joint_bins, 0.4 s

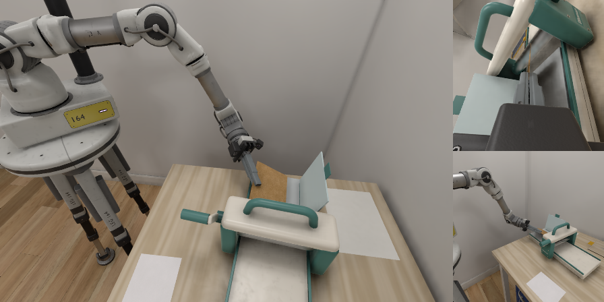R joints -62 79 -3 75 90 -73 42, 511 384 99, 91 -35 -22, -32 -26 -91, 0. Torso joints 350. Camera 782 88 550, -61 45 -65, 60 80 -1

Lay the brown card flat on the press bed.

132 140 128 105 128 130 117 0 128
